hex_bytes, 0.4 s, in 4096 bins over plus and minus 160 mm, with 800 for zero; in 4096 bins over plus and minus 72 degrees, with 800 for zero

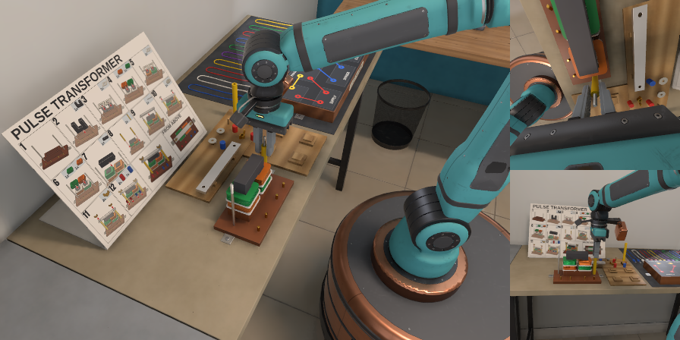R 18 626 700, 0 100 0, -91 0 42, 16. Camera 726, 0 70 71, 100 0 0

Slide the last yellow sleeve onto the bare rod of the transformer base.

7FE7FE7A7800800800BF6
